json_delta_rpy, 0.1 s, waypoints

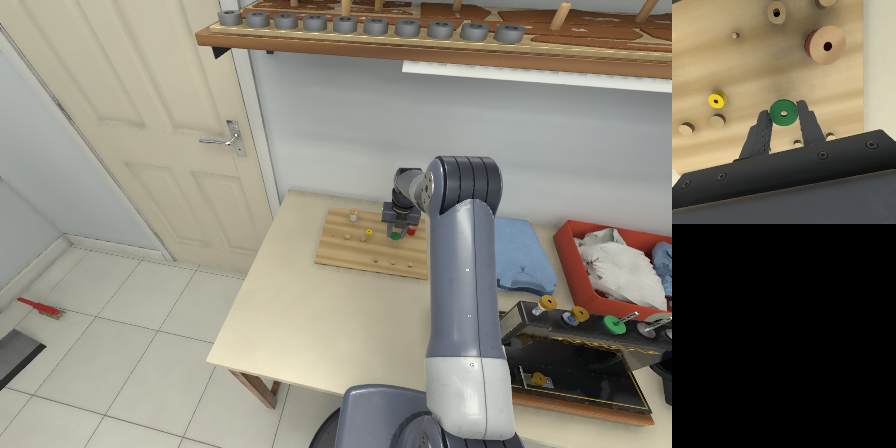R 635 92 59, 0 0 -100, 4 -100 0, 33. Base. Camera 19 170 766, 65 13 -75, 20 -98 0

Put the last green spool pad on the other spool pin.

{"arm": {"position": {"x": -26.4, "y": -40.4, "z": 25.3}, "rotation": {"roll": 0.1, "pitch": 0.2, "yaw": 0.1}, "grip": 0.24}, "base": {"forward": 0.4, "left": 0.1, "turn_left": 0.0}}
